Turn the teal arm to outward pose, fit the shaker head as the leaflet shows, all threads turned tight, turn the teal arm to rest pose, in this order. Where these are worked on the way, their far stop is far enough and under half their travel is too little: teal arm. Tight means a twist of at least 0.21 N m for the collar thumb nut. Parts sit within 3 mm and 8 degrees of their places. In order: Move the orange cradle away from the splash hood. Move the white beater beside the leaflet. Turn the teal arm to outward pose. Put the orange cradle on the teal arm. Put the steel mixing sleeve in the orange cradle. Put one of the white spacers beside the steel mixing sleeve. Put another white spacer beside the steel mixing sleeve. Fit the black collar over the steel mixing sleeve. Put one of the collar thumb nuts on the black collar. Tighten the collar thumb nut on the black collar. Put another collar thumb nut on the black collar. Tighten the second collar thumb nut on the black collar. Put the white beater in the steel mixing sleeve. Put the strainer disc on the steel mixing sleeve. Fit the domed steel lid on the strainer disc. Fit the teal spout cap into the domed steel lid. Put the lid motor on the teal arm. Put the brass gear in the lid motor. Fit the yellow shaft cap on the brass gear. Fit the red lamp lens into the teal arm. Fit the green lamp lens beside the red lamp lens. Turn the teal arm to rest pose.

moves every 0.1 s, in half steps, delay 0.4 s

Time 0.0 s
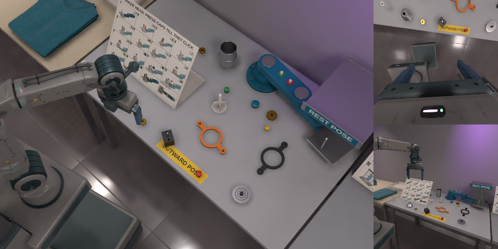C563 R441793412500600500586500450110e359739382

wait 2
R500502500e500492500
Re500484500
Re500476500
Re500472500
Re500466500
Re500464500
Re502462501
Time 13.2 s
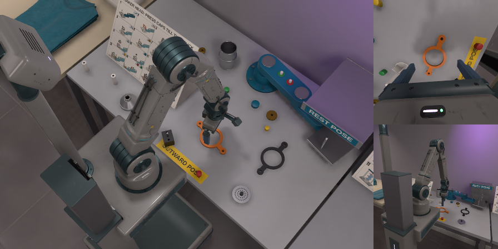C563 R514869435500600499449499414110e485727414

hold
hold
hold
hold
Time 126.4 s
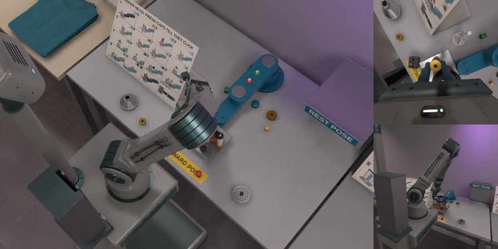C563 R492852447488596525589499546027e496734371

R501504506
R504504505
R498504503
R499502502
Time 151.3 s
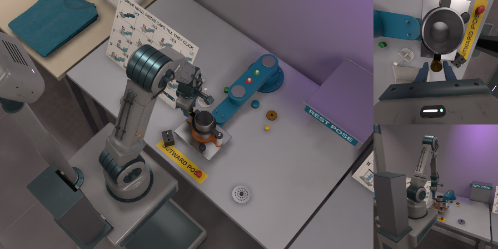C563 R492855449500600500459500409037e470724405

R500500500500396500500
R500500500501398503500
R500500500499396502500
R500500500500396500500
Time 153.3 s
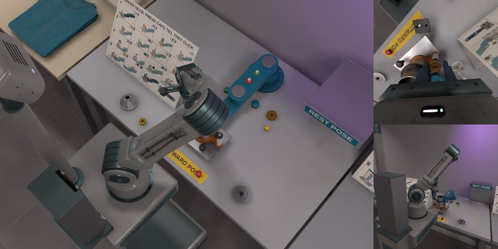C563 R492855449500600500468500595037e504740383

hold
R500500500500502500500
hold
R500500500500506500500
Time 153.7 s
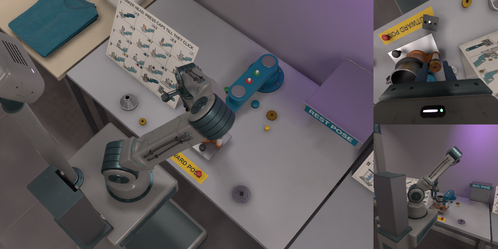C563 R492855449500600500450500586037e508744381

R500500500500540500500
R500500500500578500500
R500500500501600498500
R499500502501604498500
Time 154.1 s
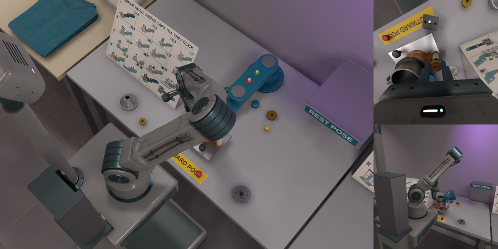C563 R492855449500600500450500587028e509744381

R499498502500604500500
R499498502500604500500e460472524
R499498502498604499500
R501498503498604499500
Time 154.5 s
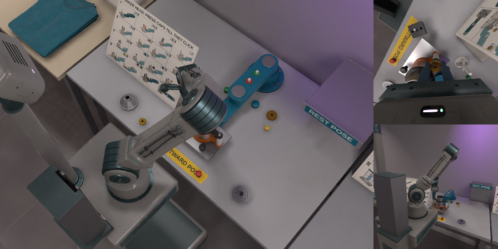C563 R492855449500600500497500600028e503739384

R501498503498604499500
R501498503501604498500e464482522
R502498504501604498500
R502498504501604498500
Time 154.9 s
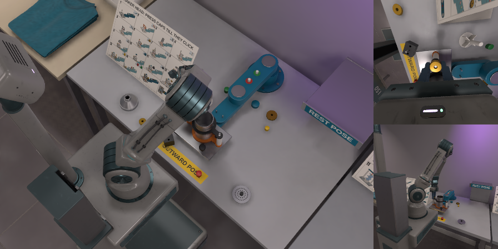C563 R492856449500600500575500566028e494732389

R502498504499604497500
R502498504498604499500
R502498504500604500500
R505498503501604498500
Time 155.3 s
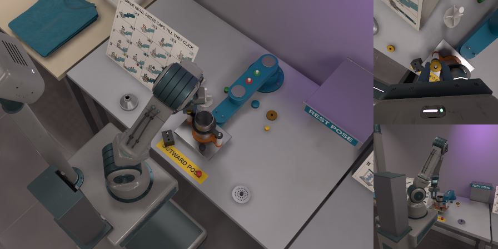C563 R491856449500600500600500505028e486728395

R505498503499604497500e474494514
R505496503499604497500
R505496503499604497500
R506496502499604497500
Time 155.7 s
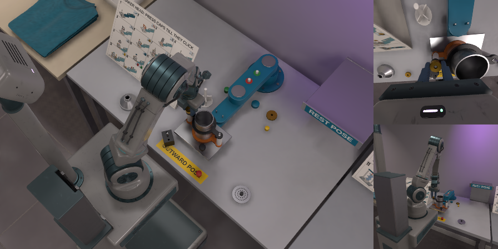C563 R491856449499600500568500426028e479726399

R506496502499604497500
R504496500499604497500
R504496500499604497500
R504496500498604499500e484496511
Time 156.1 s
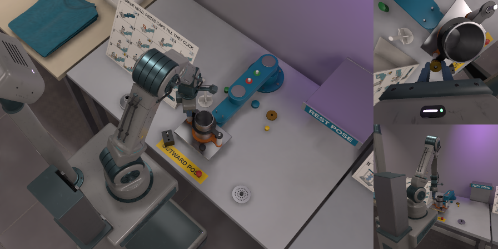C563 R491856449499600500497500400028e474725403

R504496500498604499500
R504496500499604497500
R504496500499604497500
R503496499501600498500
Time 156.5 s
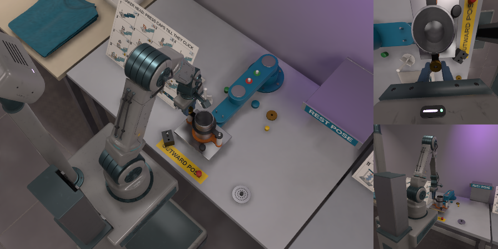C563 R491856449500600500427500431028e469724406

R503496499501566498500
hold
R503496499498504499500
hold
